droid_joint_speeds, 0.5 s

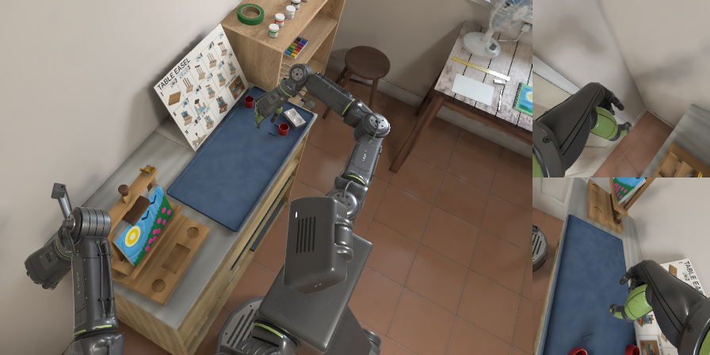R joints 82 88 -75 80 123 -78 -73, 415 -506 180, 11 -3 -99, 49 87 2, 29, tips 15 17 124, 15 77 126, 6 44 74, -10 41 66, -22 39 59. L joints 137 38 -115 91 86 -98 110, 536 275 379, 19 -9 -98, -42 -91 0, 15, tips 15 -26 125, 15 -68 126, 6 -44 74, -10 -41 66, -21 -39 60. Torso joints 422. Base. Camera 49 358 1276, 19 -51 -84, -87 -49 10

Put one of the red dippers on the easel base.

[-0.28, 0.10, -0.18, -0.47, 0.29, 0.16, -0.80, 0.70, 0.000, 0.000, 0.000, 0.000, 0.000, 0.000, 0.000, 0.000, 0.000, 0.000, 0.000, 0.000, 0.000, 0.000, 0.000, 0.00, 0.00, 0.00, 0.00, 0.00, 0.00, 0.00, 0.84, 0.000, 0.000, 0.000, 0.000, 0.000, 0.000, 0.000, 0.000, 0.000, 0.000, 0.000, 0.000, 0.000, 0.000, 0.000, 0.000, 0.000, 0.000, 0.000]
